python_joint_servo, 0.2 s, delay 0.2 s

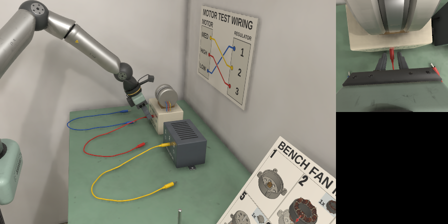R joints 33 54 -44 98 56 23 -15, 284 -585 61, 0 -45 -90, -100 1 0, 30. Torso joints 545. Camera -796 -330 606, 86 -28 -43, -30 -95 2
arm.servo_j([0.573, 0.938, -0.762, 1.705, 0.981, 0.399, -0.257])
arm.gripper.move(0.030)
torso.move(0.545)

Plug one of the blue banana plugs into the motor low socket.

arm.servo_j([0.499, 0.882, -0.804, 1.764, 0.948, 0.414, -0.225])
arm.gripper.move(0.033)
